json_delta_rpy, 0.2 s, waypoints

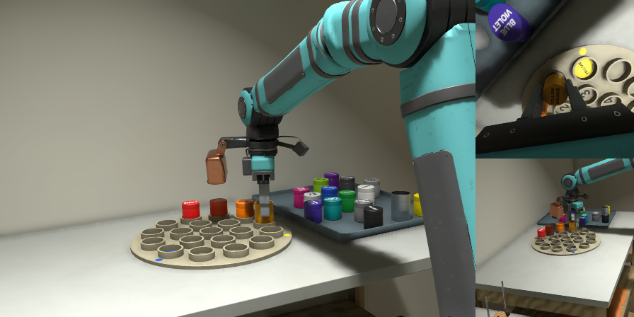R 758 -45 50, 0 0 -100, -89 45 0, 40. Camera -281 459 362, 91 -39 -17, -40 -92 -5

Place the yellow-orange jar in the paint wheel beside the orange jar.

{"arm": {"position": {"x": -0.1, "y": 0.2, "z": -10.3}, "grip": 0.31}}
